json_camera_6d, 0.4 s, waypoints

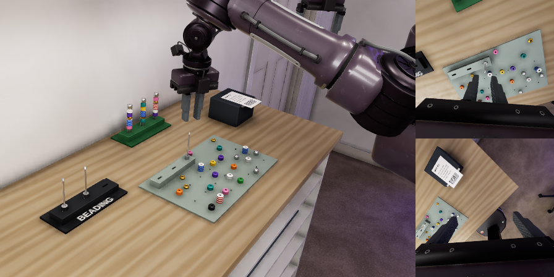R 314 -302 1268, -11 88 47, 97 -2 26, 110. L -42 -60 1107, -11 88 47, 85 -16 51, 23. Base. Camera 1509, 11 -88 -47
{"right": {"position": [0.314, -0.302, 1.268], "rotation": [-0.237, -0.482, 0.844, 0.966, -0.021, 0.259], "gripper": 0.110}, "left": {"position": [-0.042, -0.060, 1.107], "rotation": [-0.522, -0.454, 0.722, 0.846, -0.164, 0.508], "gripper": 0.023}, "base": [0.000, 0.000, 0.000]}

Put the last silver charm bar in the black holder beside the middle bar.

{"right": {"position": [0.313, -0.302, 1.267], "rotation": [-0.241, -0.484, 0.841, 0.965, -0.025, 0.262], "gripper": 0.110}, "left": {"position": [-0.043, -0.036, 1.122], "rotation": [-0.523, -0.455, 0.721, 0.845, -0.167, 0.507], "gripper": 0.023}, "base": [0.000, 0.000, 0.000]}
